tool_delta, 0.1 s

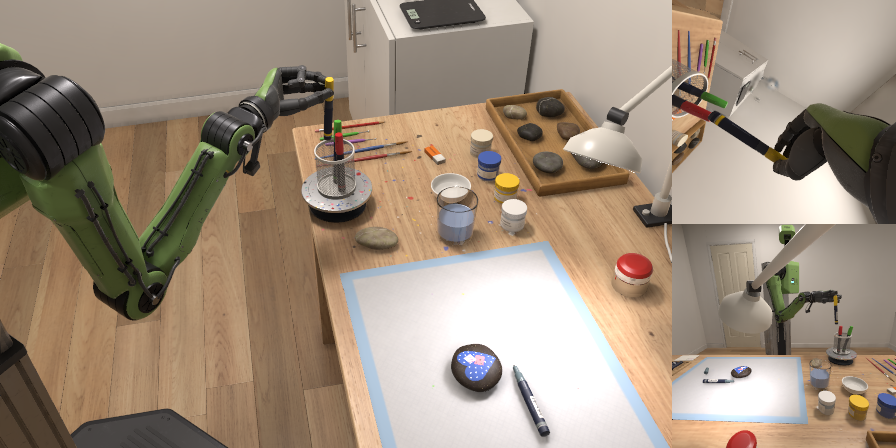R -58 668 1140, 95 4 30, -30 -11 95, 11, tips 15 31 125, 24 57 125, 6 57 126, -10 42 59. Camera 980, -3 66 75, 100 5 0

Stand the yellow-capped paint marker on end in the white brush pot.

R515500499500498501489t501511497i499495498m500495498r500500500
